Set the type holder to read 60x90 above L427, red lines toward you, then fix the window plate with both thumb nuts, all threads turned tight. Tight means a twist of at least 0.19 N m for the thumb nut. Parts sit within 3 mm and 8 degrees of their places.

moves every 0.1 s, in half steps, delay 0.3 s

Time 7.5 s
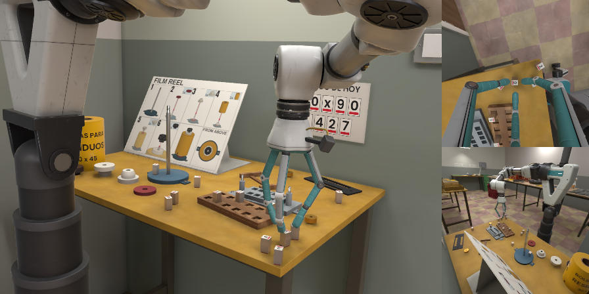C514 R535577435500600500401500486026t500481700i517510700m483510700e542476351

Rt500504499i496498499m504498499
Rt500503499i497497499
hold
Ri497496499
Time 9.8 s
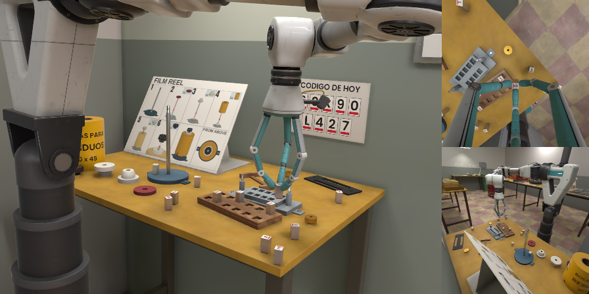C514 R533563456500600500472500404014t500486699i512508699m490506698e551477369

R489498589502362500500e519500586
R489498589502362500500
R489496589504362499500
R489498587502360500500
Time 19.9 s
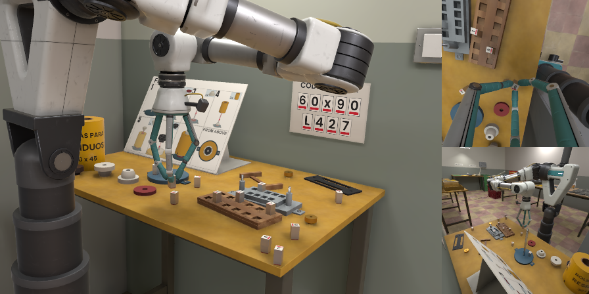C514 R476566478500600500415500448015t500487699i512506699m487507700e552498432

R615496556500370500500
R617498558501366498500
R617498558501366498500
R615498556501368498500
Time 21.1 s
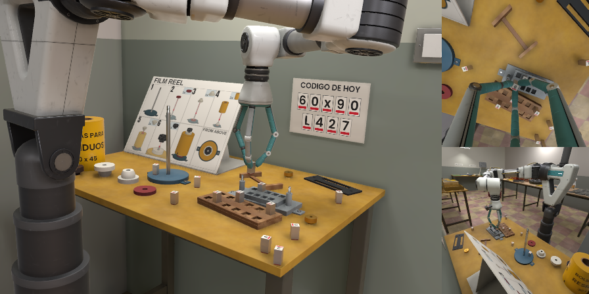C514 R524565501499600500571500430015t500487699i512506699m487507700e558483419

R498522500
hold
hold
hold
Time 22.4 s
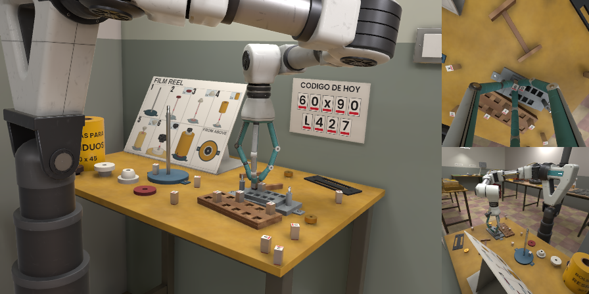C514 R526575501501600499576498435015t500487699i512506699m487507700e557487421

R498510499
R498506499
hold
R498500500
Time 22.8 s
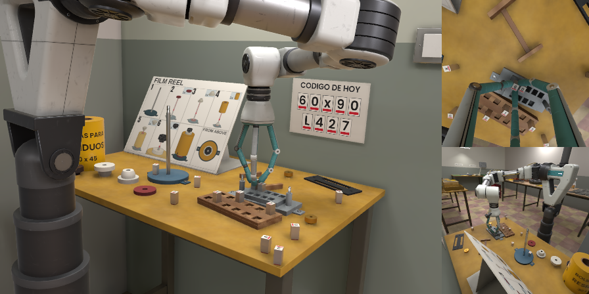C514 R526576501501600498576498435015t500487699i512506699m487507700e557488421

hold
hold
hold
Ri496499499m504499499
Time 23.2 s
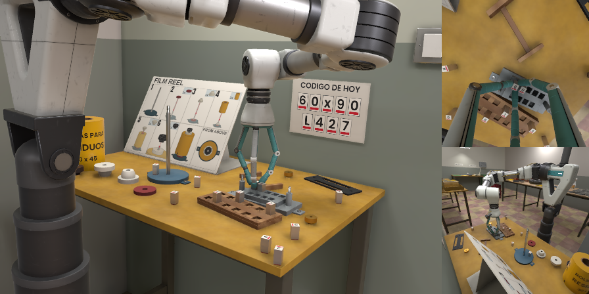C514 R526578501501600498576498435015t500487699i512506699m487507700e557488421

R496496501t500501500i499500500m501500500
R496490501t500499500i501500500m499500500
R496480501t500498500i501501500m499501500
R496464501t500497500i502501500m498501500
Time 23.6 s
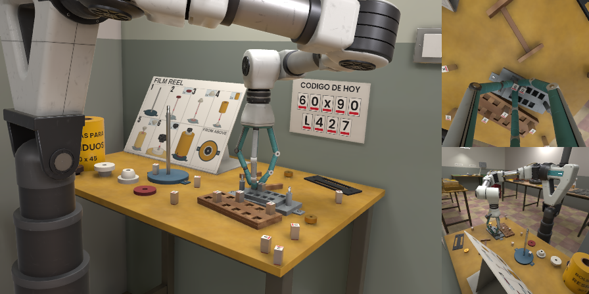C514 R526578501501600498576498435015t500487699i513506700m487507700e557488421

R494448500500496498500t500497500m498502500
R481442507500484500500t500494500i505503500m496503500
R461444516500468500500t500489501i509506500m492505500
R433458531499442502500
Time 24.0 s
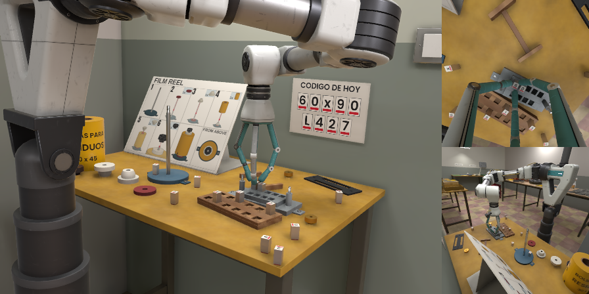C514 R526574502501600499576498435020t500485699i514507700m485508700e557487421

R405474542499418502500m496503500
R380486555500394502500
R365492560500380502500e467498607
R368498557500382502500e462496606
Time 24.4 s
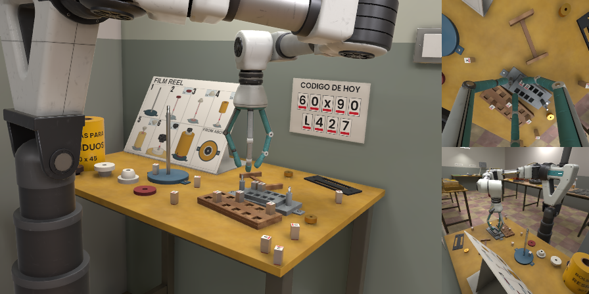C514 R519566505501600499588498453040t500474700i523513700m477513700e557484425

R381502552500392502500
R407514540500416502500
R433524529500440502500
R461538516500466502500
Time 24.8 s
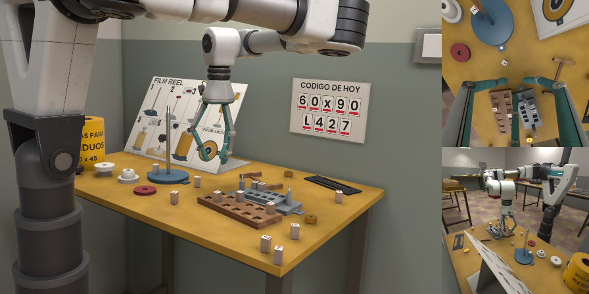C514 R499565514501600499599499515041t500473700i524513700m477513700e552483442

R481544507
R492540500
R496530499
R498516500502500500500
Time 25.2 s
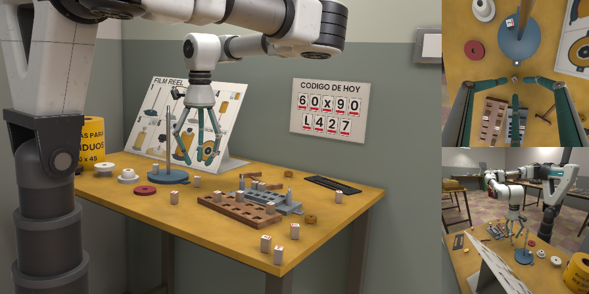C514 R488570519500600499588500547041t500473700i524513700m477513700e546485453

hold
hold
hold
R498510499t500504500i497499500m503498500
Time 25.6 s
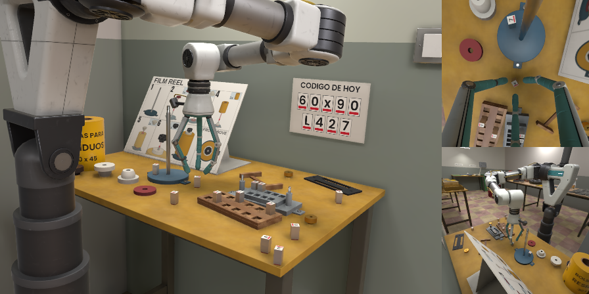C514 R488575519500600500588500548041t500473700i524513700m477513700e546488453

R498522500500502500500t500509500i492496500m508495500
R498528500t500513500i489494500m511494500
R498526500t500502499i497499499m503499499
R496518501t500504498i495497498m505497498
R496512499t500503500i497498500m503498500
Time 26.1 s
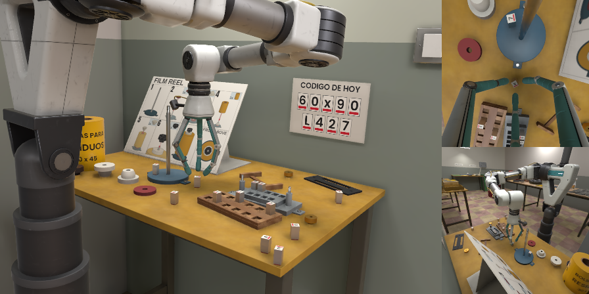C514 R488576519500600500588500548033t500478700i520512700m480511700e545489453

Rt500503501
Rt500499500i501501500m499500500
R498500500t500501499i498499499m503497498
hold
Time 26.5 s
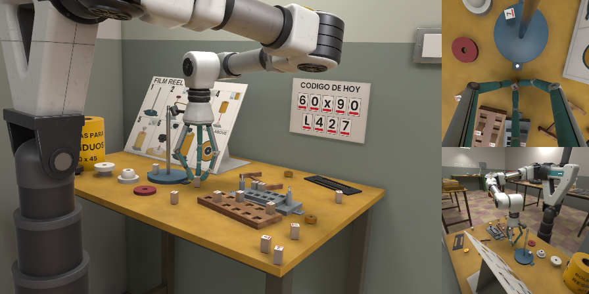C514 R488580519500600500588500547017t500485699i513507699m487508699e545491453

Rt500503499m504497499
hold
R498494499i499499500m502498500
R498488499
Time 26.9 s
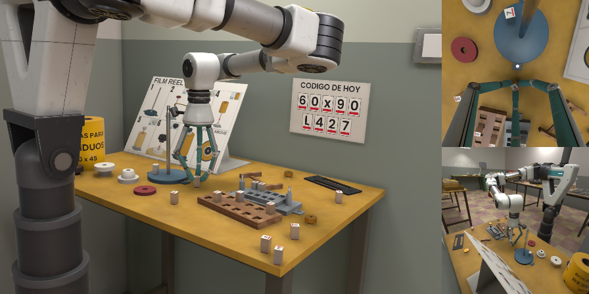C514 R488581519500600500588500547016t500485699i511506699m487508699e545491453

R498472500m502497499
R498454500
R500436498500504498500
R505424497500510498500
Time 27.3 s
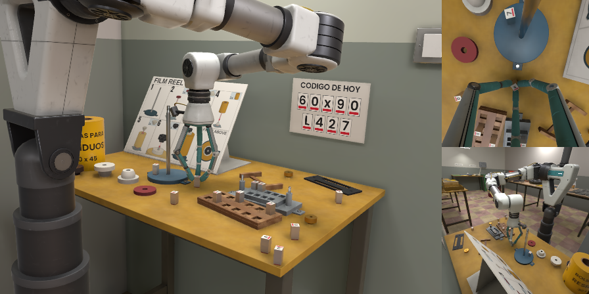C514 R488580519500600500588500547015t500485699i510506699m488508700e545491453

R516424490500526500500
R531436482500548500500
R552456471500574500500
R571474462500600500500
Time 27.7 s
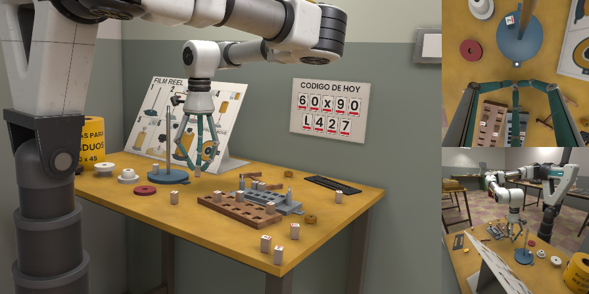C514 R488572519500600500589500545015t500485699i510506699m488508699e546487453

R585486454500620500500
R592494448500632500500
R596498447500636500500
R596498447500638498500e527498403
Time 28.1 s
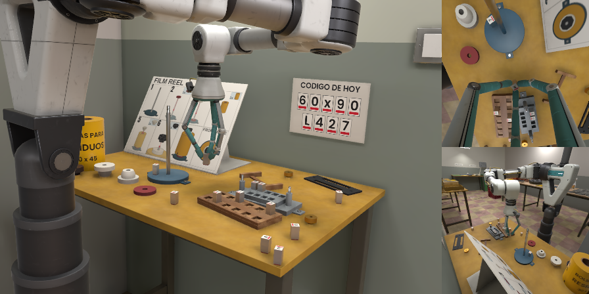C514 R496563515500600500599500511015t500485699i510506699m488508699e550483445

R596498447500638498500e522496406
R597496449500638498500e518496407
R591500451502630500500e513498410
R582502455502618500500
